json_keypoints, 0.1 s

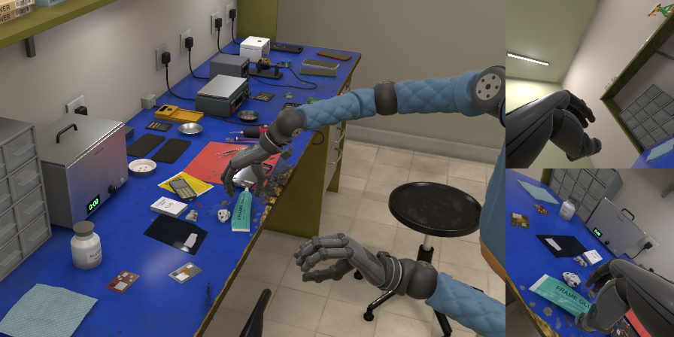R 557 -562 818, 1 0 -100, 88 -47 1, 49, tips 17 13 124, 26 78 125, 6 79 124, -15 78 121. L 638 -99 934, 90 -28 -33, -32 9 -94, 30, tips 17 -24 124, 26 -70 125, 6 -70 125, -15 -70 121. Camera 1112 643 1616, -38 -79 -48, -91 41 3
{"right": {"points": [555.2, -562.5, 937.7, 526.4, -545.9, 817.4, 587.3, -578.2, 818.1], "thumb": [16.7, 13.2, 123.9], "index": [26.4, 78.5, 124.6], "middle": [5.6, 78.8, 124.4], "ring": [-15.4, 78.2, 120.7]}, "left": {"points": [530.1, -66.3, 973.7, 630.4, -97.0, 910.3, 646.3, -101.6, 957.4], "thumb": [16.6, -23.8, 123.9], "index": [25.6, -70.3, 124.8], "middle": [5.6, -70.1, 124.8], "ring": [-14.7, -70.5, 120.5]}}

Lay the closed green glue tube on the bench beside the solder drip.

{"right": {"points": [555.3, -562.7, 977.2, 526.9, -546.4, 856.9, 586.7, -577.9, 857.5], "thumb": [16.7, 14.1, 123.9], "index": [26.1, 79.0, 124.7], "middle": [5.6, 78.9, 124.3], "ring": [-15.5, 77.8, 120.7]}, "left": {"points": [530.1, -66.2, 973.5, 630.4, -96.9, 910.0, 646.4, -101.5, 957.2], "thumb": [16.7, -23.6, 123.9], "index": [25.9, -70.3, 124.8], "middle": [5.6, -70.3, 124.8], "ring": [-14.7, -70.0, 120.7]}}
